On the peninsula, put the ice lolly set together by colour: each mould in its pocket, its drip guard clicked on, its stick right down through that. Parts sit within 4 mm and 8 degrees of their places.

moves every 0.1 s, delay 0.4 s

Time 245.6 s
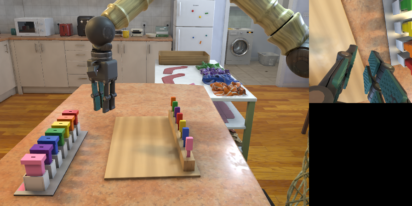C519 R461572454499600500416499555023e544453518

R544499473500518500500e517478471
R543500474500518500500e519479470
R541501476500519499500e519481469
R539503478500519499500e520482468
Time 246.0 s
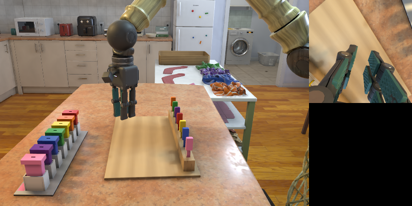C519 R477574445500600499435501576023e550444509

R539502477500518499500e521483468
R540501475500518500500e522485468
R539500476500517500500e522486469
R531501482499513499500e518489475
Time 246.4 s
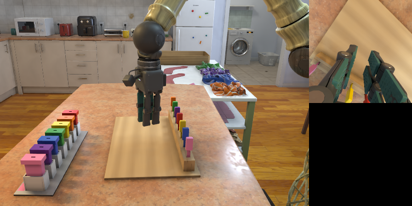C519 R497575434500600500459500591023e559434495

R521501488499510499500e512493483
R510501494e506498492
R503500498500501500500e501500499
R500500500500500500500
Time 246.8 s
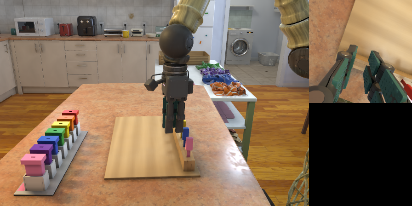C519 R514575423500600500486500599023e570427480

R500500500
hold
hold
hold
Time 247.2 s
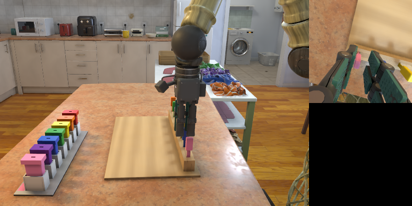C519 R520576420500600500495500600023e573425475

R500500500
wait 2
R501509498
R501518497500499500500
R500522498
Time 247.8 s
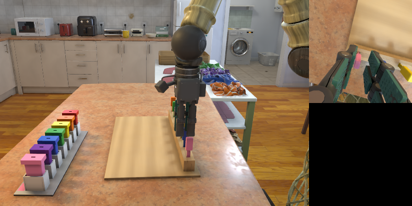C519 R520576420500600499495501600023e573425475

R500521499
R501512500
R501503500
hold
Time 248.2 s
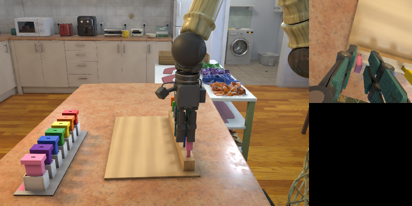C519 R520581419500600500494500600023e571427472

R501500500500500500476
hold
hold
hold
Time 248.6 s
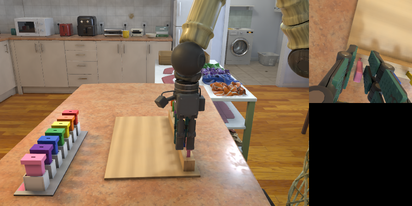C519 R520586419500600499494501600023e568429469

hold
hold
R500485499
R500469499
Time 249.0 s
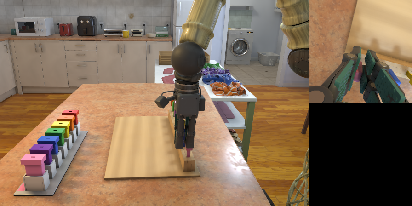C519 R520586419500600500494500600010e568429469

R500456499e522484525
R497452499e522485526
R479462496e507495517
R460478493e487507505
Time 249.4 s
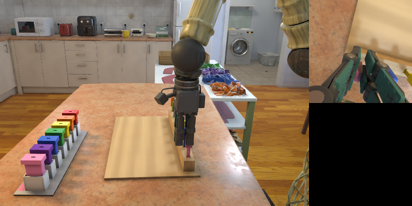C519 R520582419500600500494500600010e569428470

R448490490501501499500e475515497
R445496490500502500500e471518493
R447497490e471519492
R448496490e472520491
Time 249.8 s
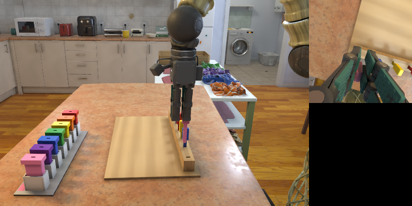C519 R514563418500600499494501600010e577422479

R446497490500501501500e472522489
R445498490e472524489
R446497490500501501500e473525488
R447496490e473527487
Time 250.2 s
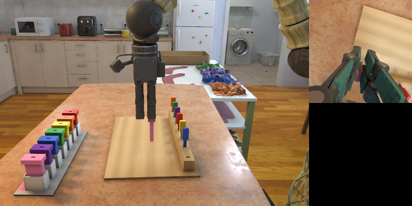C519 R490561414501600499496501600010e564430477

R447496490e473529486
R446497489500501501500e473532484
R446498489
R446498489
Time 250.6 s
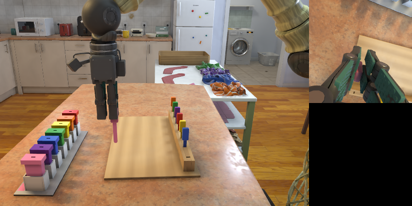C519 R466560409501600500497500600010e552441472

R447497489499501502500
R448496489
R452497490
R457499491500501501500
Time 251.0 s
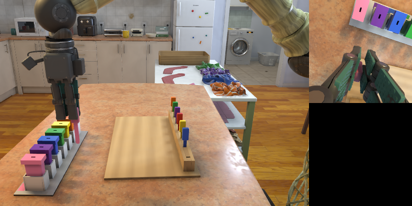C519 R445558405501600500499500600010e539455465

R466504492
R478512494
R488514496
R496508498
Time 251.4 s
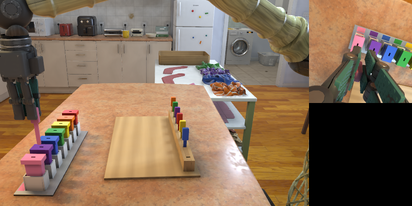C519 R420556401501600499500501600010e528476455

hold
hold
hold
hold
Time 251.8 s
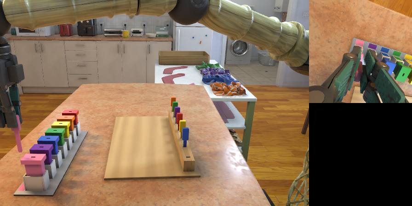C519 R411561399500600499501501600010e522495448

R508501500
R517502500499500500500
R520501500498500500500
R518501500
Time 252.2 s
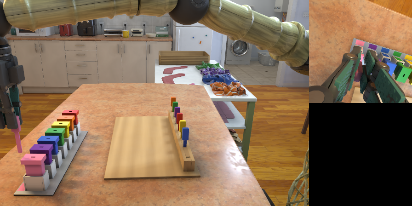C519 R412561399500600499501501600010e522495448

R510503500
R502505500
R500507500
R501507500
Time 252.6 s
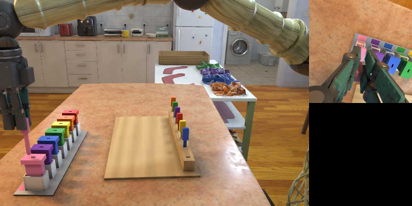C519 R418562399499600497501503600010e524485451

R501504500
hold
hold
R500512500
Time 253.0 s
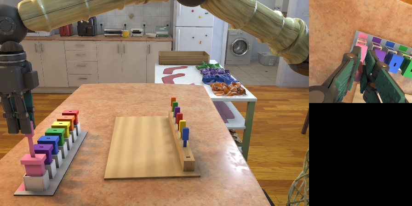C519 R419565399500600497500503600010e525483453

R501522500
R501528500
R500528500
R500526500
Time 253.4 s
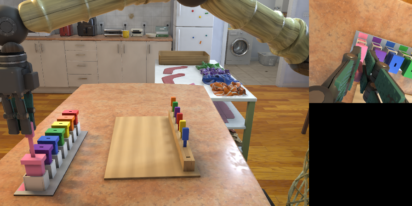C519 R419565399500600497500503600010e525483453

R501522500
R501514500
hold
R500506500
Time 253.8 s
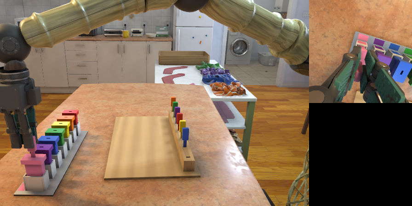C519 R419576399500600497501503600010e524486452

hold
hold
R501504500
R500501500500500500512e499500505
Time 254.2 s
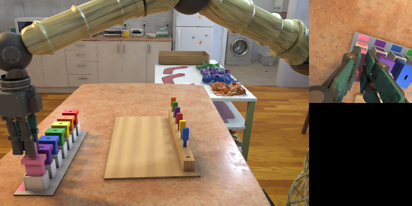C519 R419579399500600497501503600010e523488452

R500501500
hold
hold
R501496499
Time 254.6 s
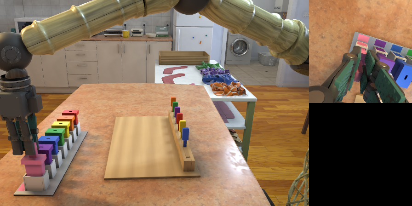C519 R419579399500600497500503600011e523488452

R501485500
R501473500
R501460500
R504455501
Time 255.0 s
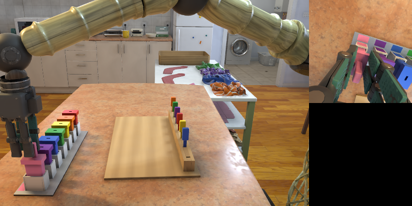C519 R419579399500600497501503600023e523489453

R515464511
R527480523
R535494531500499500500
R539503532
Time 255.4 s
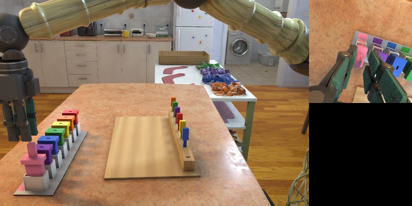C519 R419566399500600497500503600023e524484453

R540507531e519465534
R540507532e519469534
R540507533501499499500e519472531
R540506533e520475529
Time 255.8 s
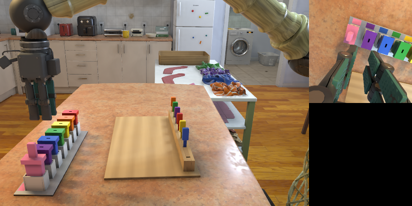C519 R431559409499600497500503600023e532467463

R540507532e520477528
R539507532e520479527
R539507532501499499500
R540507533
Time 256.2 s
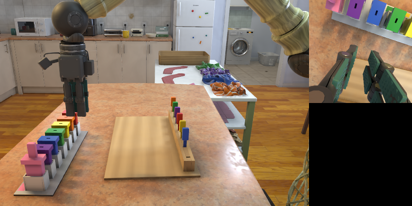C519 R449563424499600497499503600023e540452478

R540507532
R539507532e521485525
R539507533501499500500
R539507533
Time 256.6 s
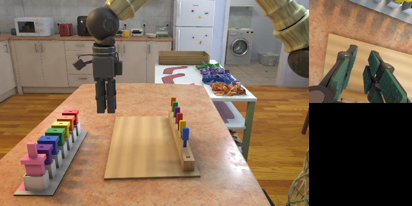C519 R466566438500600498498502600023e550442491

R539506532501499499500
R539506531e522489522
R539507532
R539508532501499499500
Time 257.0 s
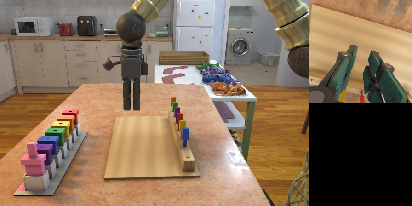C519 R483570453499600498497502600023e560434502

R538507531
R536505529e525485496
R529504523e521484481
R520503516e514488480
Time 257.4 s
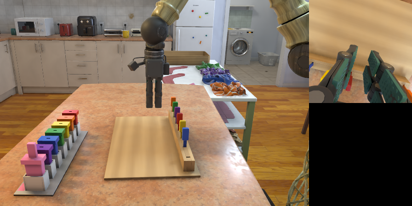C519 R500573468500600499496501600023e570429511

R510502508e507494487
Re502498494
hold
hold
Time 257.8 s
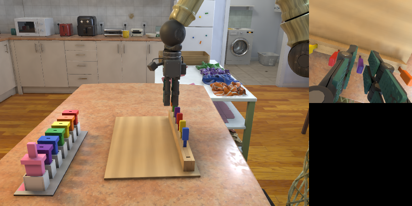C519 R515576479500600499495501600023e581423511

R501509498500499500500
R501519498
R500523499
R500520499501500500500
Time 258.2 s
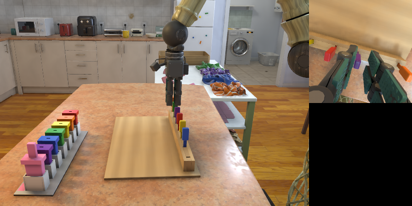C519 R516576481500600499495501600023e582421508

R501510499
R502502499
hold
R500500500500500500477
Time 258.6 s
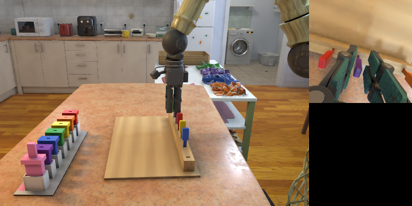C519 R516584480501600500494501600023e577424506

hold
hold
R501499500
hold
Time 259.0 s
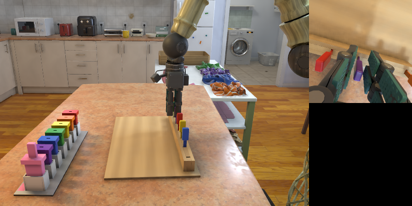C519 R516586480500600500494500600022e574425503

hold
hold
R500487500
R500472500
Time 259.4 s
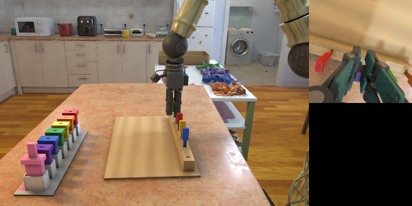C519 R516586480501600500494500600010e574425503

R501459500e534482500
R499454498e538478475
R486461490500500500500e523486468
R471474480e500498479
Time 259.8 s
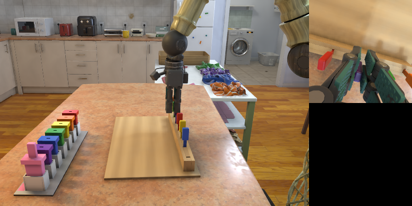C519 R516582480501600500494500600010e576424504

R461488476500501499500e482506484
R456496475e473511484
R456498473500501501500e471513484
R457496471500501501500e472514484
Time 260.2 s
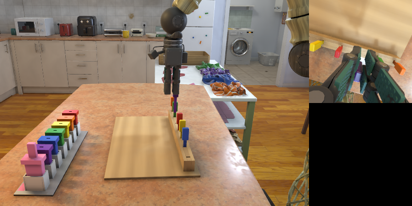C519 R512564477500600500494500600010e590417498

R458496471499501501500
R457498473499501501500
R456498473
R457497472500501501500
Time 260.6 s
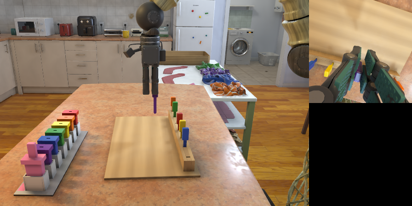C519 R493562465501600500496500600010e580421490

R457497472
R457497472499501501500
R457497473499501501500
R456497472499501501500
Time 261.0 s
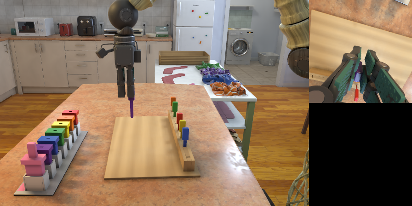C519 R474560453501600500497500600010e567428482

R456497472500501501500
R457497472500501501500
R458497472
R457497472499501501500
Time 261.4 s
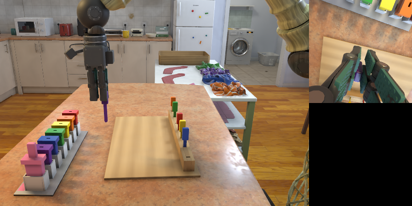C519 R455559441501600499499501600010e555438472

R456497473500502501500
R457498472
R459499473
R462500475499501501500
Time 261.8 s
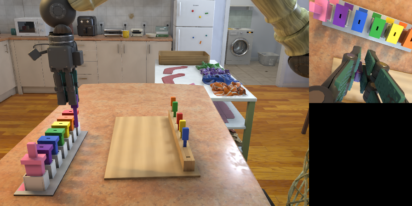C519 R436558428501600499500501600010e543451463

R473507483
R485515491
R495511496
hold
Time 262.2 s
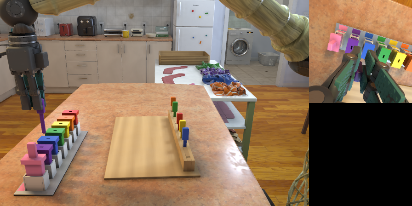C519 R420557417501600500501500600010e531472453

R501499500500500501500
R501499500
hold
hold
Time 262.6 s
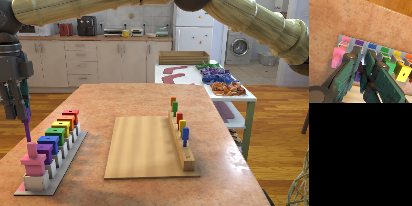C519 R411561412501600499502501600010e525486449

R508500499
R516502498501500500500
R519502498
R517502498501500499500
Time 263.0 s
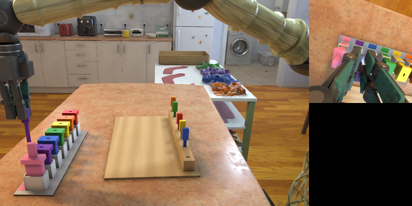C519 R412561412500600499502501600010e525485449

R510503499
R503505500
R501506500
R501506500
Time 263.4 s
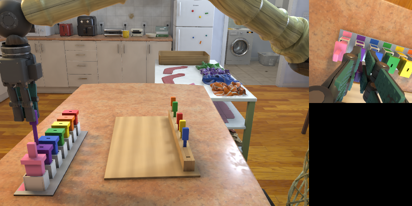C519 R418562411500600500502500600010e529479449

R501504499
hold
hold
hold
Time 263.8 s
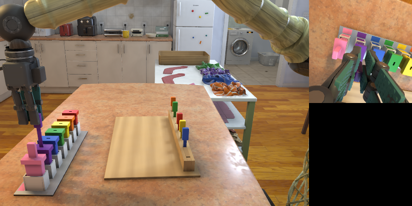C519 R419565411501600500502500600010e530477449

R501511500
R501521500
R500527500
R500528500
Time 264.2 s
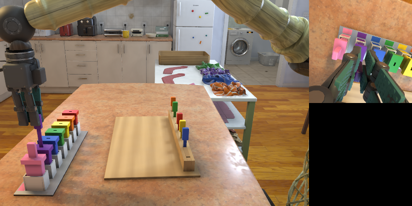C519 R419565411501600500502500600010e529477449

R501525500
R501521500
R501513500
hold
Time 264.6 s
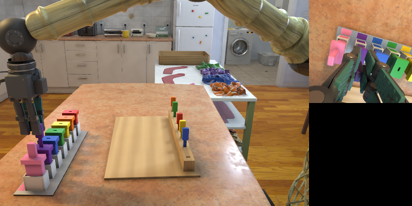C519 R419573411501600500502500600010e528480448

hold
R500503501
R500501501500500500512
hold
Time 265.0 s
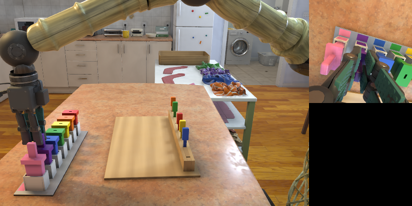C519 R419579411501600500502500600010e527483448

hold
hold
R501497499
R501486499
R501473500
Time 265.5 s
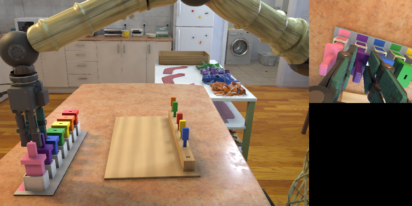C519 R419580411501600500502500600022e527482448

R501460500
R504455500
R518465503501499500500
R533481507
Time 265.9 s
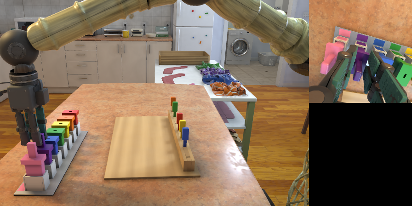C519 R419577411501600500502500600023e528481448

R544494510500499500500
R549503512
R550508512500499499500
R549509511e525467513
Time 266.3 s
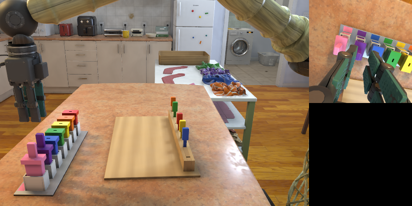C519 R422561412500600500502500600023e532471450

R549509512500499500500
R549508512500499500500
R550508512500499499500
R549509511
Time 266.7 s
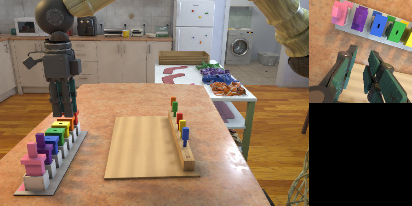C519 R443561417500600500500500600023e545452454

R548509511500499499500
R549509511
R549509511501499499500
R549508510501498500500
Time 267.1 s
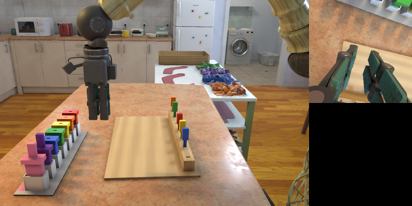C519 R464565422500600499499501600023e557439460

R549508510
R549509511500499499500
R547509512
R544508511500499499500
